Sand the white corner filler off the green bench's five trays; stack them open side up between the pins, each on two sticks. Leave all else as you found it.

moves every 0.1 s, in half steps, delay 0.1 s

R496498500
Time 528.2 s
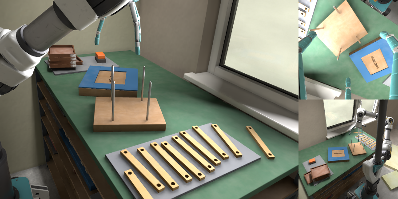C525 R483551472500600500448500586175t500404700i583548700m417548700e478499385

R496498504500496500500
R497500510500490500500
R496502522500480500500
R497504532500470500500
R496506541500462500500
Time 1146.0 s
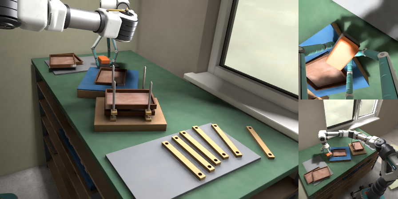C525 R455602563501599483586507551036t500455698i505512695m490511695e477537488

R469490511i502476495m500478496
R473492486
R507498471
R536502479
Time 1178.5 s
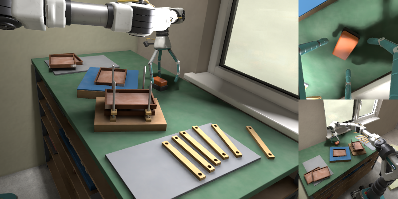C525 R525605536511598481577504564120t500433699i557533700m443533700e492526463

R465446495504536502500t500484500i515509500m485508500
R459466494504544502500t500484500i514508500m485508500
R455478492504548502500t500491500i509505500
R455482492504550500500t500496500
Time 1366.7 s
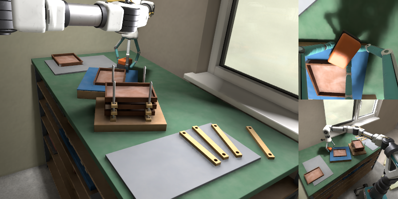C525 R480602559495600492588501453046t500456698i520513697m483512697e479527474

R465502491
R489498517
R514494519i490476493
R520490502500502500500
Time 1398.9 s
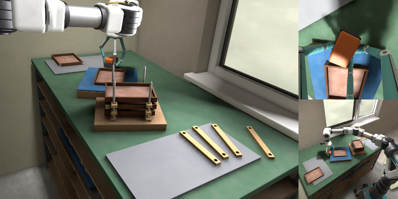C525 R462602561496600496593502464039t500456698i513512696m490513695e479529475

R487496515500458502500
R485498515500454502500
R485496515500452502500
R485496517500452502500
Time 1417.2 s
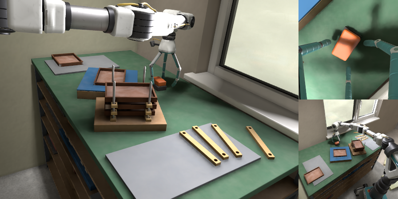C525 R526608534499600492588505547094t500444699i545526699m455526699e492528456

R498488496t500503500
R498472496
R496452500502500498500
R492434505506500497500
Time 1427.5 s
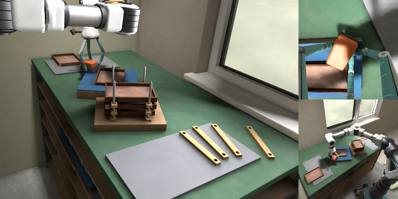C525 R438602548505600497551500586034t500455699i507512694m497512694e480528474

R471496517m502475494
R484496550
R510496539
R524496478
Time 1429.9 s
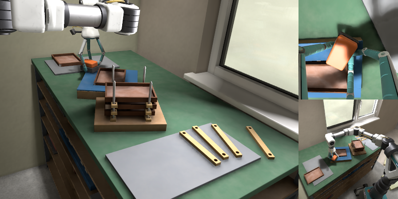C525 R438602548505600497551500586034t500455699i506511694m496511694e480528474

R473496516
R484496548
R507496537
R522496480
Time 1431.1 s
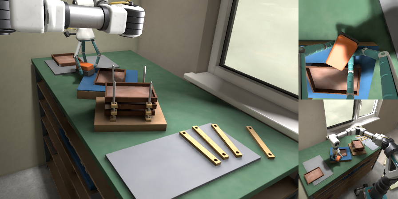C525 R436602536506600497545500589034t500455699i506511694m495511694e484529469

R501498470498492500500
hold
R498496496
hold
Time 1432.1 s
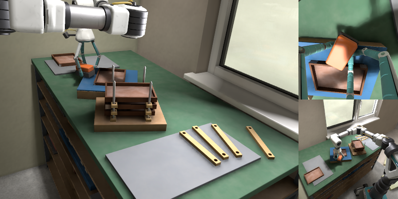C525 R436602534507600496542501591034t500455699i506511694m495511694e486529465

R493496601502522496500
R511494579502516498500
R530494543i497478494
R532498481
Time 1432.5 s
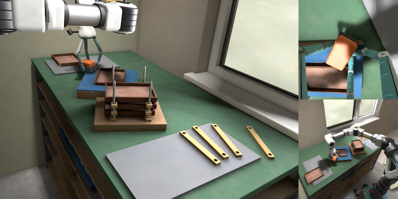C525 R436602549508600495551500586034t500455699i506511694m495511694e478528476

R519500438
R491500463
R475496514i494479494m497475495
R486496547
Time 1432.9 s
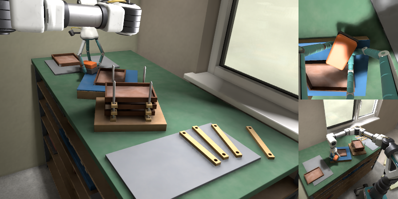C525 R438602545508600496552500585034t500454699i507510694m496511694e481528472

R509496537
R522498480
R514498436
R490498461
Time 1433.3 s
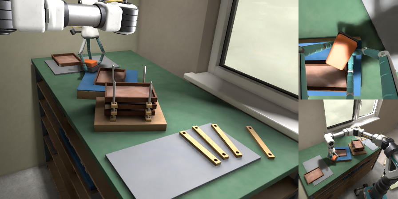C525 R439602548507600496552500586034t500453699i508510694m496510694e478528476

R475496514
R488494545
R509496537
R522498480
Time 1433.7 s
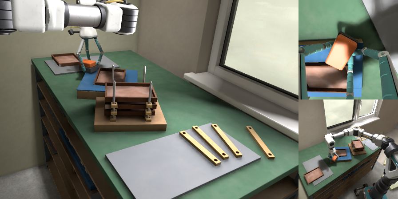C525 R437602550508600495552500585034t500454699i506510694m495510694e478529476

R514500436
R490500461
R475496514
R488494545
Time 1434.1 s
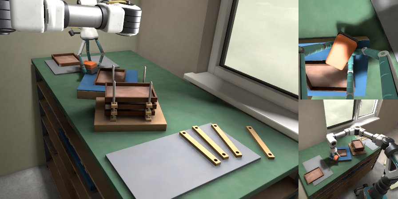C525 R438602545508600496552499585034t500453699i506510694m495510694e481529472

R509494537
R522496480e518494480
R515498438e538496454
R491500463e516500480
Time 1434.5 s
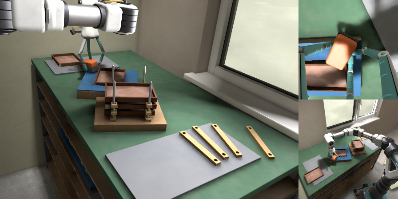C525 R439602548507600496552500586034t500453699i508510694m496510694e478529476

R475498514e480502522
R488496545e469500537
R509494537
R522496480
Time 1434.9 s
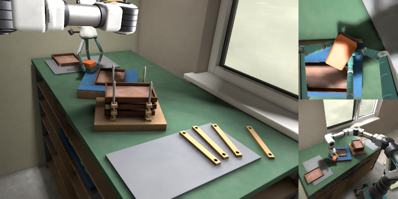C525 R437602550508600495552500585034t500453699i506510694m495510694e478528476

R515498438
R491500463
R475498512
R488496543
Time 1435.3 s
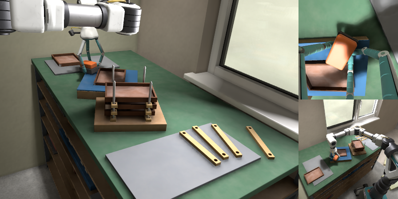C525 R438602545508600496552499586034t500453699i507510694m495510694e481528472

R509496535
R522496482
R515498440
R491498463i495478493m498477495
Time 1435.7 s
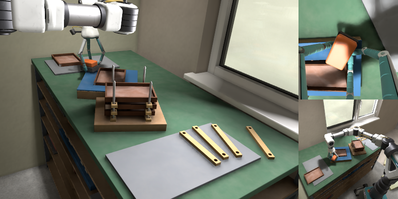C525 R439602549507600496552500586034t500453699i508509694m496510694e478528476

R477496512
R488494543
R509496535
R522498482
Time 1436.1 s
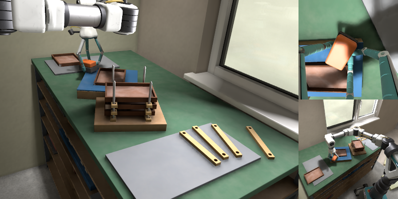C525 R437602550508600495552500585034t500453699i506510694m495510694e478529476

R515500440
R491500463
R477496512
R488494543
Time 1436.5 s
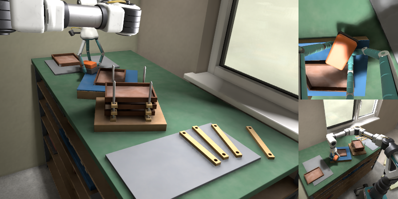C525 R438602545508600496552499586034t500453699i507510694m495510694e481529472

R509494535
R520498482
R515500438
R491502445
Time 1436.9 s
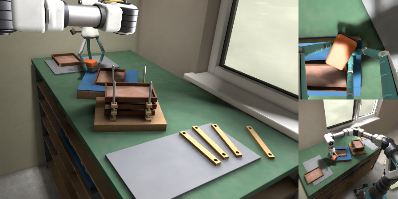C525 R439602549507600496552500586034t500453699i508510694m496510694e478529476

R473498472
R472496476500494500500
R482496455498486500500e516496478
R498496430498480502500e534492455
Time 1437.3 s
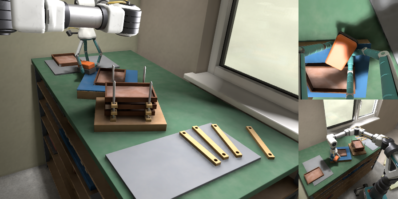C525 R436603543508600496550500586034t500453699i506510694m495510694e481529473

R505496421498478502500
R503496442
hold
hold
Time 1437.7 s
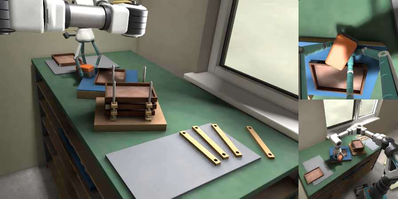C525 R437602532507600496541500591034t500453699i506510694m495510694e486528465

hold
hold
R497496534500506500500
R494496571500514498500
R493496601502520498500
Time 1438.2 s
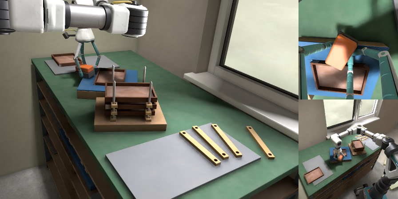C525 R437602532507600496541501591034t500453699i506510694m495510694e486528465

R493496605502522496500
R509494579502516498500
R522494546
R528498496
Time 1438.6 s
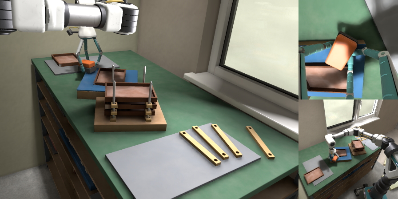C525 R436602548508600495551500586034t500453699i506510694m495510694e478528476

R519502462i497477494m498477496
R496500472
R480496504
R488494527
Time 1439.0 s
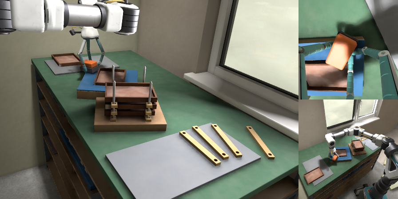C525 R439602547508600496552500585034t500453699i508509694m496510694e480529474

R504494524
R517498488
R514500459
R496500472
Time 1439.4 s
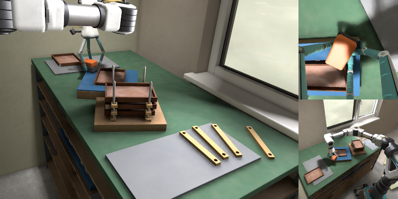C525 R439602550508600495552500585034t500453699i507510694m496510694e478529476

R480496506
R488494527
R504494526
R517498488
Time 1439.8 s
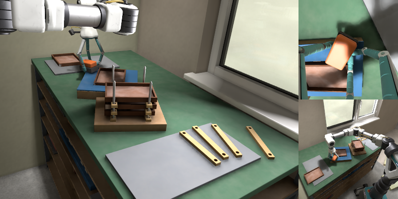C525 R437602549508600495552500585034t500453699i507510694m495510694e478529476

R514500457
R492500453
R475498464500500498500
R472496460500494500500
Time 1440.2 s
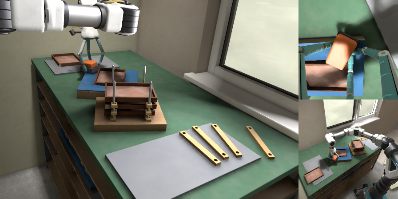C525 R439602546508600496552500585034t500453699i507510694m496510694e480529473

R481496443498486502500
R495496424498480502500e538490452
R505496419498478502500e541494444
R503496440500482502500e530494457
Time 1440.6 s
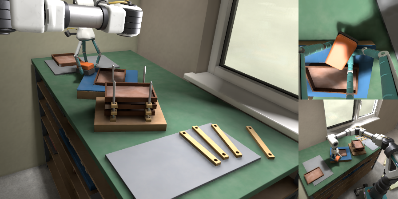C525 R436602538508600496547500588034t500453699i507510694m495510694e483529470

hold
hold
R498498496498500500500
hold
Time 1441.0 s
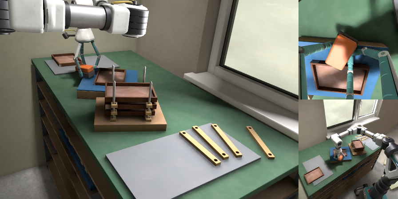C525 R436602531507600497540500592034t500453699i507510694m495510694e487528464

hold
R498478498
R500456498
R512426501500502500500
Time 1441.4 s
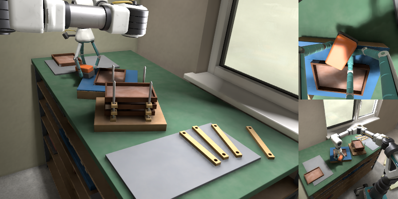C525 R437602531507600496540501592034t500453699i507510694m495510694e487528465

R530412501500504500500
R567428504500510502500
R601454505500514502500
R627480507500518502500
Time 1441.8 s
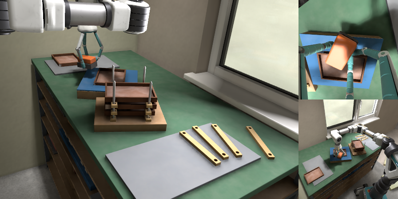C525 R441590532507600496542501591034t500453699i507510694m495510694e488524463

R637490508500518502500
R639496510500518502500
R639496510500518502500
R637498510500520502500
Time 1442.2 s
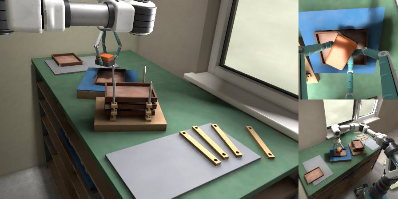C525 R463588533504600495551502586034t500453699i507510694m495510694e493523454

R637498508500520502500
R637500508500520500500
R639500508500520500500e500496500
R637504510500518500500e495494512
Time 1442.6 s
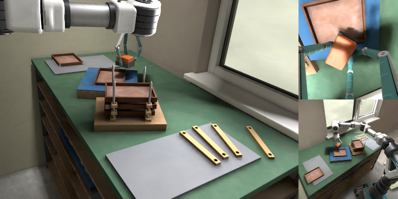C525 R486588535502600494560503580034t500453699i507510694m495510694e495523450

R637510510500518502500
R633526508500518502500
R627540507502520502500
R607566504502518500500
